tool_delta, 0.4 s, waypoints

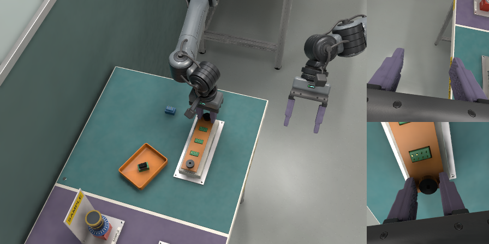R -20 1233 787, 0 100 1, -92 0 38, 35. L 236 1065 639, -24 66 -71, -95 0 32, 68. Base. Camera 1302, -7 85 53, 100 8 0

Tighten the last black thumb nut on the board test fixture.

R500500500500500482479 L500500500500500502500 B500500500
